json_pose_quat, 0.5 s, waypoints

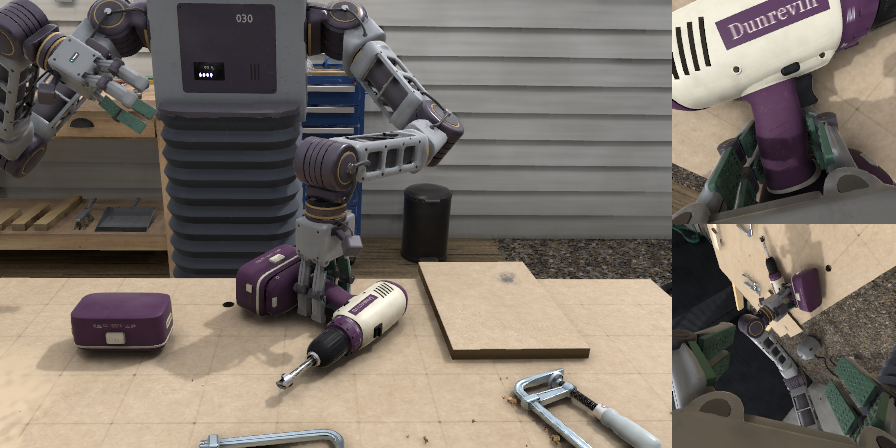R 530 -78 1143, 15 85 -51, -84 -16 -51, 112. L 631 210 854, -1 0 -100, 76 -65 -1, 50. Camera 1510 198 1324, -93 3 -36, 3 100 2
{"right": {"position": [0.530, -0.078, 1.143], "rotation": [0.461, -0.739, 0.456, 0.183], "gripper": 0.112}, "left": {"position": [0.631, 0.210, 0.854], "rotation": [0.001, -0.908, -0.419, 0.007], "gripper": 0.050}}

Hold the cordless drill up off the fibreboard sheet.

{"right": {"position": [0.544, -0.022, 1.143], "rotation": [0.466, -0.811, 0.349, 0.061]}, "left": {"position": [0.632, 0.207, 0.924], "rotation": [-0.066, -0.903, -0.410, 0.110], "gripper": 0.037}}
